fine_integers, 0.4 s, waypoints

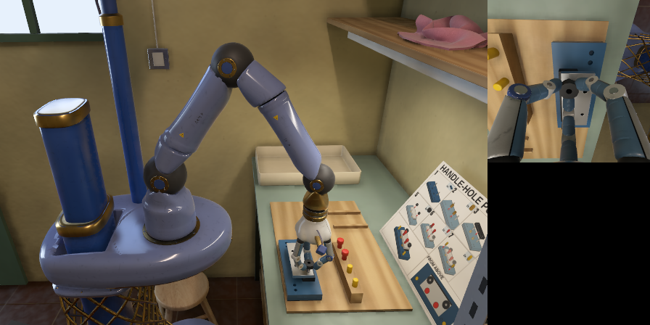R 432 -112 84, -2 -1 -100, -86 51 1, 20, tips 0 -19 146, 17 9 146, -15 8 146. Base. Camera 229 -823 744, 4 89 -45, 100 -5 -1
43204,-11237,8414,15429,-27121,70,2046,0,-1889,14551,1675,902,14605,-1459,830,14596,0,0,0

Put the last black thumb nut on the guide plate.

43256,-11189,7534,15309,-27255,-12,520,0,-565,13937,-251,-196,13496,341,70,13583,45,12,1
